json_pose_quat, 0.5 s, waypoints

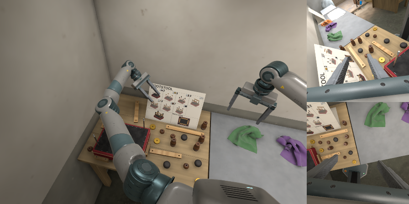R 603 31 516, 0 0 -100, 0 -100 0, 128. L 594 536 316, 4 -79 -61, -98 10 -19, 60. Base. Camera -55 121 1176, 54 35 -76, 57 -82 3
{"right": {"position": [0.603, 0.031, 0.516], "rotation": [0.001, 1.000, 0.000, -0.001], "gripper": 0.128}, "left": {"position": [0.594, 0.536, 0.316], "rotation": [0.261, 0.571, -0.693, 0.353], "gripper": 0.060}, "base": [0.000, 0.000, 0.000]}

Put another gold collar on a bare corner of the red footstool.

{"left": {"position": [0.468, 0.621, 0.202], "rotation": [0.269, 0.552, -0.765, 0.193]}}
